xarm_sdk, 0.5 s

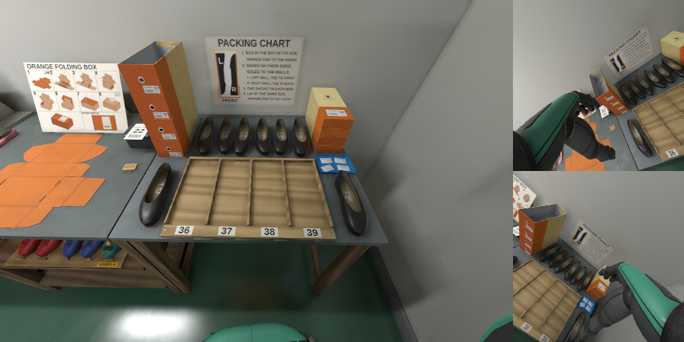R 478 -132 613, 0 0 -100, 100 0 0, 96, tips 15 -12 123, 21 106 124, 4 106 125, -13 107 122, -28 104 102. L 483 254 591, 2 1 -100, -100 2 -2, 83, tips 15 2 124, 21 -95 126, 4 -96 125, -12 -96 122, -28 -97 106. Base. Head -5 41. Camera 120 -7 540, 70 -6 -71, -8 -100 1
right.set_servo_cartesian([478.4, -132.2, 613.5, -179.9, 0.0, 90.0])
right.set_gripper_position(850)
right.move_thumb(14.9, -12.0, 123.1)
right.move_index(21.1, 105.7, 124.2)
right.move_middle(3.9, 106.3, 125.3)
right.move_ring(-12.6, 106.7, 121.6)
right.move_little(-28.2, 104.4, 102.2)
left.set_servo_cartesian([482.5, 254.4, 590.7, -178.9, 0.4, -91.1])
left.set_gripper_position(733)
left.move_thumb(15.2, 2.0, 124.5)
left.move_index(21.0, -95.4, 125.6)
left.move_middle(4.1, -96.2, 125.3)
left.move_ring(-12.5, -96.2, 121.6)
left.move_little(-28.2, -96.8, 106.3)
base.move(0.0, 0.0, 0.0)
head.move(-4.6, 40.7)

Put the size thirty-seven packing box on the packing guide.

right.set_servo_cartesian([478.8, -131.8, 613.7, -179.9, 0.0, 90.0])
left.set_servo_cartesian([601.7, 268.9, 503.0, -172.8, 1.0, -97.4])
left.set_gripper_position(375)
left.move_thumb(15.2, -19.4, 124.4)
left.move_index(21.0, -73.5, 125.6)
left.move_middle(4.1, -73.2, 125.3)
left.move_ring(-12.4, -73.2, 121.6)
left.move_little(-27.6, -76.0, 109.2)
base.move(0.1, 0.0, 0.0)
